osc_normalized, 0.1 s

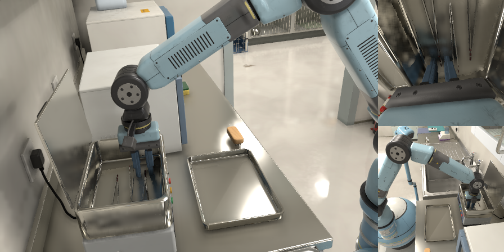R 261 671 126, 0 0 -100, 8 100 1, 20. Camera -457 665 623, 87 -14 -48, -20 -98 -7

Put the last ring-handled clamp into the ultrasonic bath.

[0.001, 0.000, 0.003, 0.000, 0.000, 0.000, 0.56]
